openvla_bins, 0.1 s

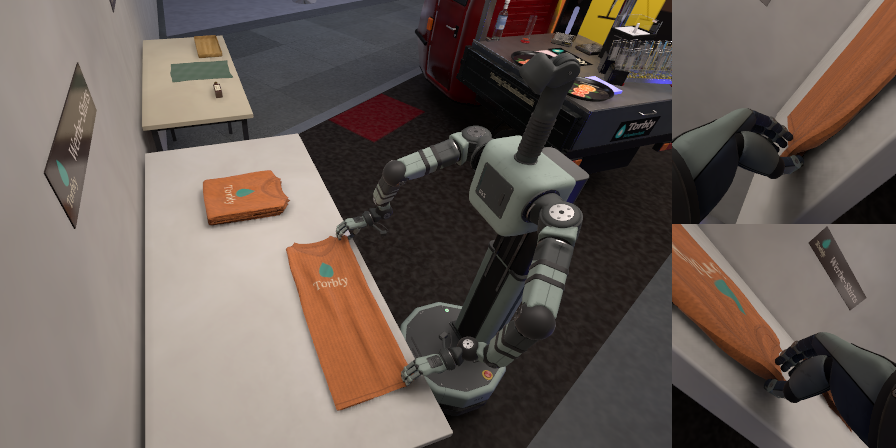R 30 59 1660, -54 72 44, -79 -24 -57, 22, tips 12 22 105, 18 57 105, 3 57 105, -11 57 102. L 224 468 1232, -54 71 45, 78 23 58, 23, tips 12 -22 105, 18 -57 105, 3 -57 105, -11 -58 102. Base. Camera 1196, 5 -73 -68

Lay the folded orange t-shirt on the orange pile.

128 128 128 128 128 128 82 128 128 128 128 128 128 128 128 128 128 128 128 128 128 128 128 128 128 82 128 128 128 128 128 128 128 128 128 128 128 128 128 128 128
